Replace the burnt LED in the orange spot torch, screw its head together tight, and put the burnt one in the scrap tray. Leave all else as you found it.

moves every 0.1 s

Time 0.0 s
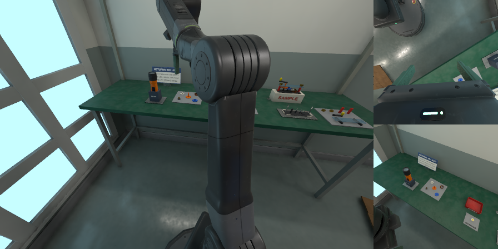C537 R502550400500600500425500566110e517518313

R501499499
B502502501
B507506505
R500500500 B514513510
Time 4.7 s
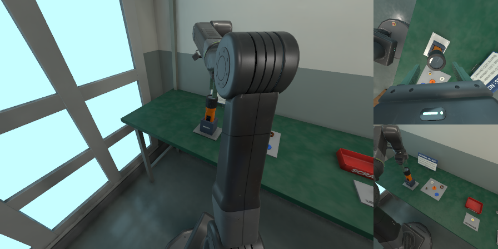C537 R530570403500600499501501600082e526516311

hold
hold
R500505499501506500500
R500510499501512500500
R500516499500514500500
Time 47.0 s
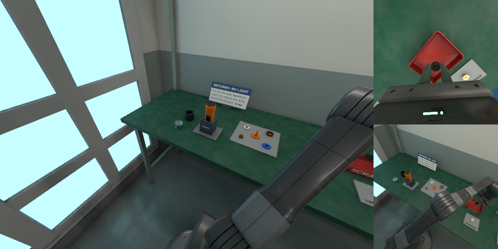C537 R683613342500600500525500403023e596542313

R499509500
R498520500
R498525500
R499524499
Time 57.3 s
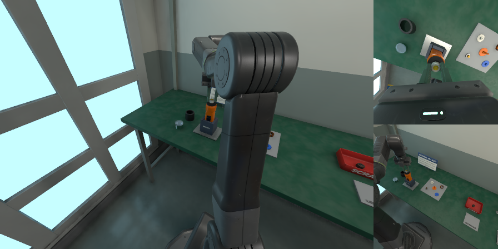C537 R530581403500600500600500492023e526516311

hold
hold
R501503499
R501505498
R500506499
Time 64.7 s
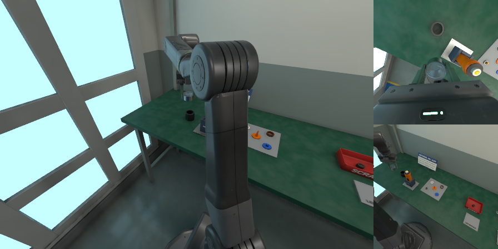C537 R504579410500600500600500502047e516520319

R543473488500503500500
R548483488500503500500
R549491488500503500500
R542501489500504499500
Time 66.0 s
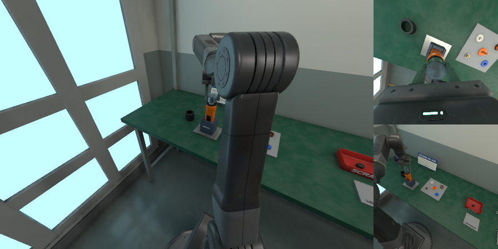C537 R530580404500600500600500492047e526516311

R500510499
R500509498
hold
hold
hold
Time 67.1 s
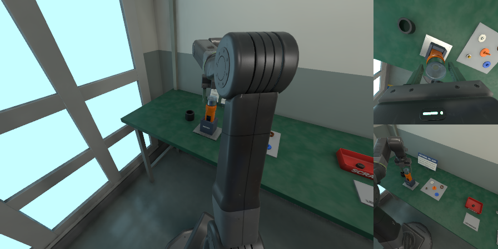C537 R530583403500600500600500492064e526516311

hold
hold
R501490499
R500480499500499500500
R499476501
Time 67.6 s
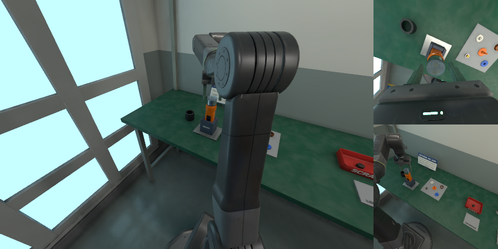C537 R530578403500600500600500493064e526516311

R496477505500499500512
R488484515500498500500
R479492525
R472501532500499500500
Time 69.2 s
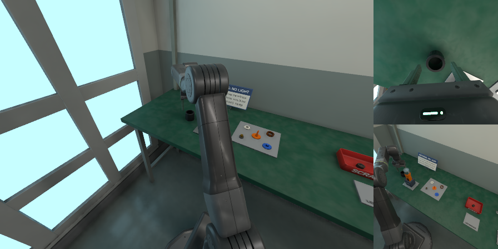C537 R505613434500600500600500500076e512536343

hold
R500499499
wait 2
R501503499
R501506499
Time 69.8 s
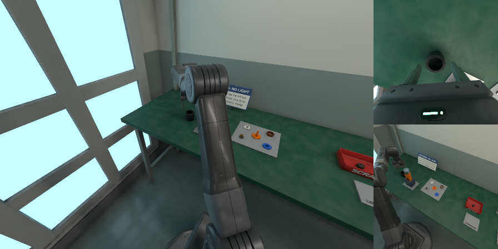C537 R505613434500600500600500500076e512536344

R500504499
R500501498
hold
hold
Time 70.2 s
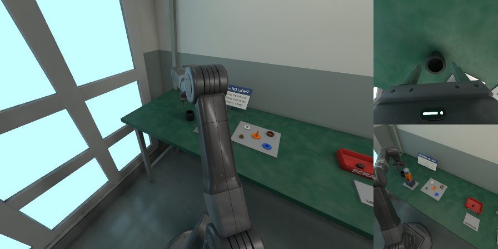C537 R505615434500600500600500500076e512536344

R500508499
R500517499
R500519499
R500516498
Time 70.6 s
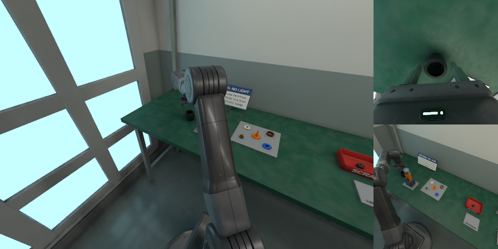C537 R505621434500600500600500500076e512537345

R500509498
hold
hold
R501499499500500500469
hold
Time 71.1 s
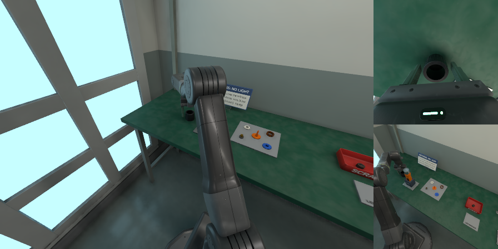C537 R505623434500600500600500500076e512538345

hold
hold
hold
hold
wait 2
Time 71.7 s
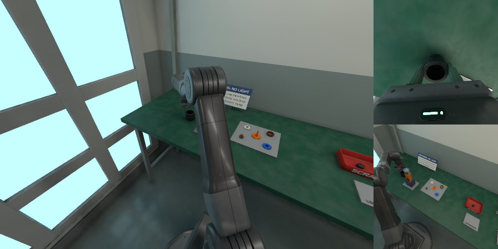C537 R505624434500600500600500500056e512538346

R500488499
R500476499500501500500
R501463498
R502454497500501500500
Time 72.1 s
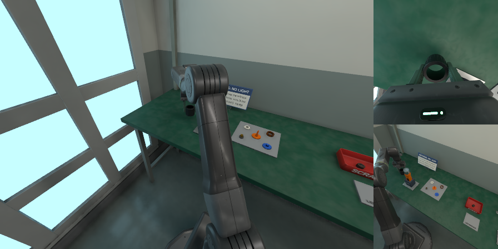C537 R505612434500600500600500499056e512536343

R503447495
R504445493500501500500
R507446491500502500500
R510447488
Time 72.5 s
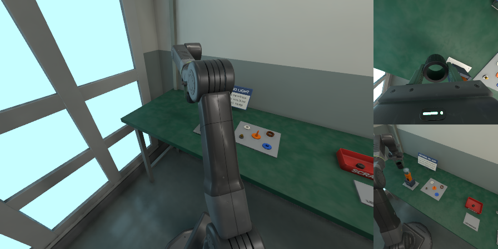C537 R508588431500600500600500497056e514532339

R513449484500501500500
R516451479500501500500
R522458473500501500500
R527466467500501500500
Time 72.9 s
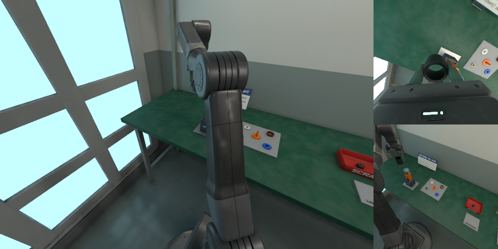C537 R516568421500600500600500496056e518527331

R531477462500501500500
R532487460500501500500
R528498465499501500500
R521507473499502500500
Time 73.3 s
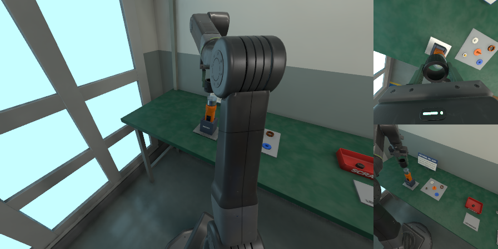C537 R528565406500600500600500494056e524518315

R511513485
R505514494
R501510499
hold
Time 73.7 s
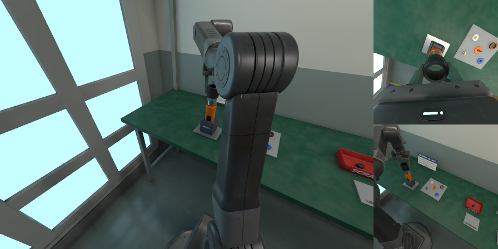C537 R530570403500600499600500493056e526517311

hold
hold
R500501499
R500504498
R500505498
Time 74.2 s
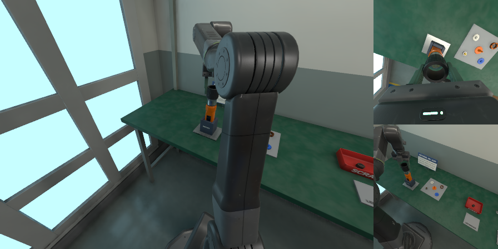C537 R530571403500600499600500493056e526517311

R501504499501501500500
R501502499
R501500499500500500500
R500499499
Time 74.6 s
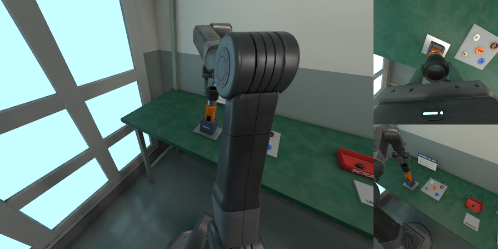C537 R530572403500600500600500492056e526516311

hold
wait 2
R500505499
R500511499
R500514499
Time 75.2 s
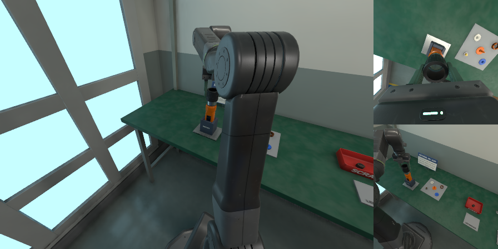C537 R530575403500600500600500492056e526516311

R501514499
R501511499
R500508499500501500500
R500505499500508500500
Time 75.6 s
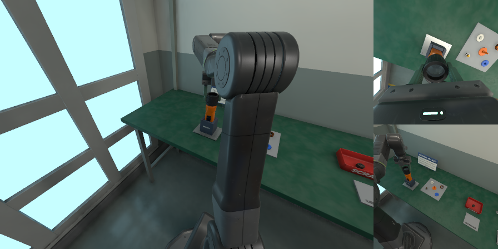C537 R530580403500600500600500492056e526516311

R500503499500517500500
R501501499500532500500
R501500499500546500500
R501500499500552500500
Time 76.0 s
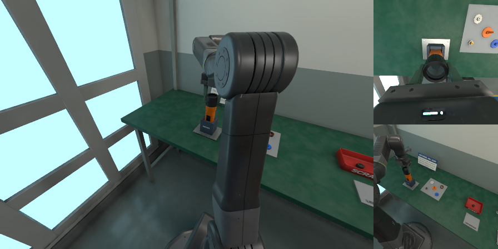C537 R530581403500600500585500448056e526517311

R501500499500553499500
R501500499500554499500
R501500499500554499500
R501500499500553500500
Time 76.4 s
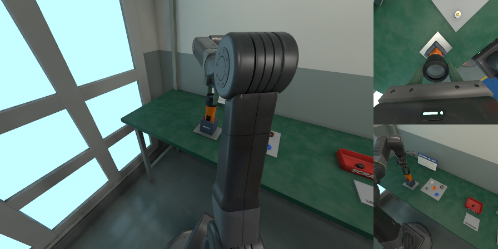C537 R530581403500600500520500402056e526517311

R501500499500553500500
R500500499500553499500
R500500499500553499500
R501500499500554500500
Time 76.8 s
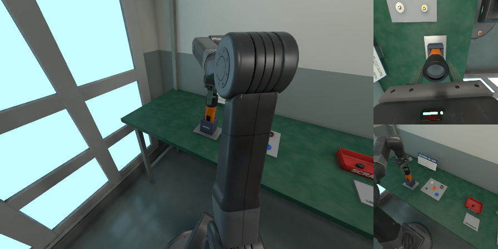C537 R530581403500600500443500418056e526516311

R501500499500554500500
R501500499500553500500
R501500499500553500500
R501500499500553500500
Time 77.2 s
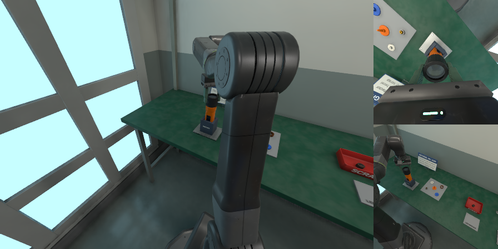C537 R530581403500600500401500486056e526516311

R501500499500553500500
R500500499500554500500
R500500499500554500500
R501500499500553500500
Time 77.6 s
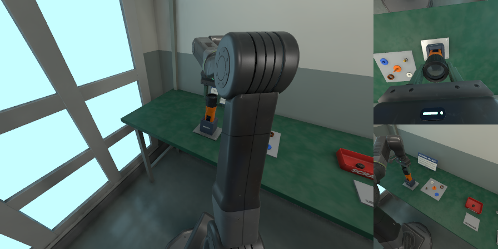C537 R530581403500600500422500562056e526516311

R501500499500553500500
R501500499500553500500
R500500499500553500500
R500500499500554500500
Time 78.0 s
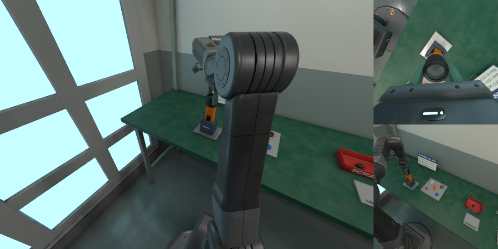C537 R530581403500600500491500600056e526516311

R500500499500554500500
R501500499500553500500
R501500499500553500500
R500500499500554500500
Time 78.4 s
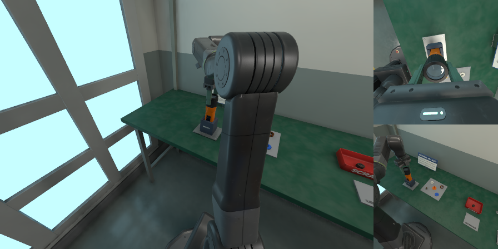C537 R530581403500600500567500574056e526517311

R500500499500550500510
R500500499500531500507
hold
hold
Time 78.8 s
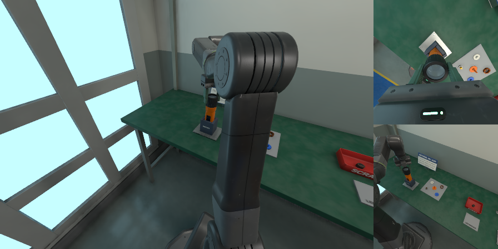C537 R530581403500600500594500535065e526517311

hold
R501499499
hold
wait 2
R500499499501477500500
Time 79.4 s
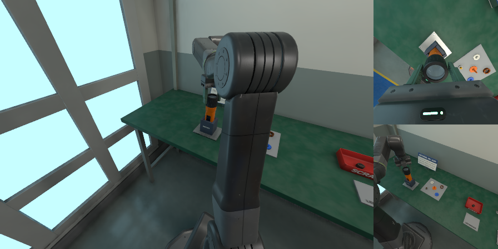C537 R530582403500600500594500535063e526517311

R500499499500454500500
R500499499500446500500
R501500499500445501500
R501499499500445500500
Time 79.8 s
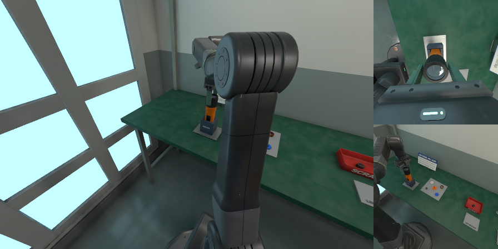C537 R530582403500600500543500590063e526517311

R501499499500446500500
R500499499500446500500
R500499499500445500500
R500499499500445500500
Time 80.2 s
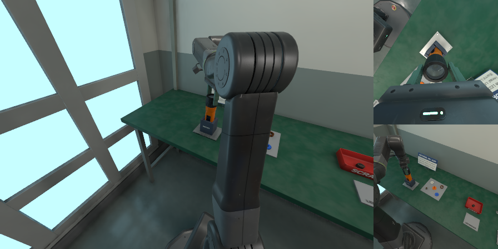C537 R530581403500600500462500593063e526517311

R501500499500446500500
R501500499500446500500
R500499498500445500500
R500499498500445500500
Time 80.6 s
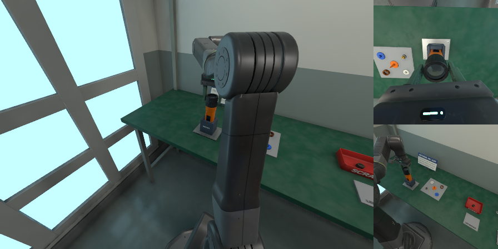C537 R530582403500600500406500534063e526516311

R500499499500445500500
R501499499500445500500
R501499499500446500500
R500500499500446500500
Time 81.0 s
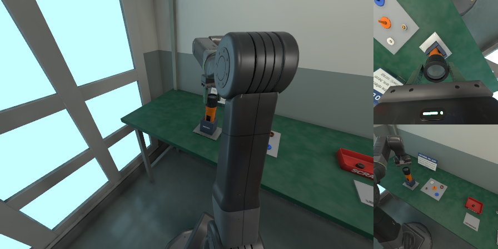C537 R530581403500600500412500453063e526516311

R500500499500445500500
R500499499500445500500
R501499499500446500500
R501499499500446500500
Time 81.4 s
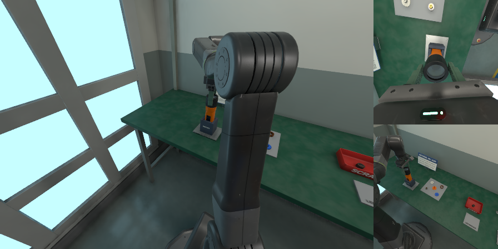C537 R530581403500600500475500403063e526517311

R500499499500445500500
R500499499500445500500
R500500499500445500500
R501500499500445500500
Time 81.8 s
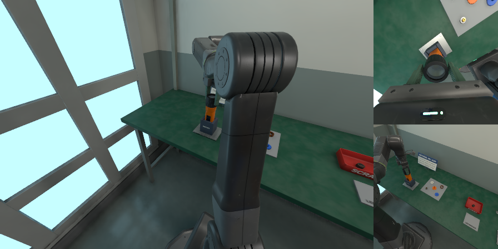C537 R530581403500600500556499417063e526517311

R501499499500446500500
R501499499500446501500
R500499499500449501500
R500500499501468500500
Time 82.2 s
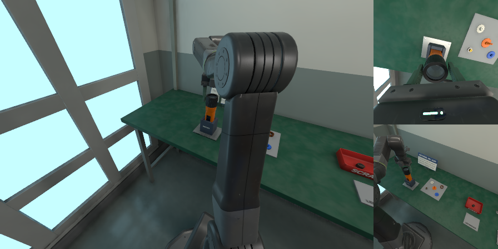C537 R530581403500600499599500483063e526517311

hold
hold
R501499499500500500482
hold
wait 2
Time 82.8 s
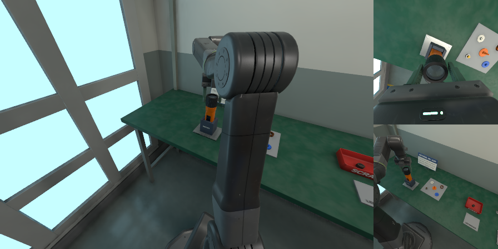C537 R530582403500600500600500493063e526517311

hold
R500499498
hold
hold
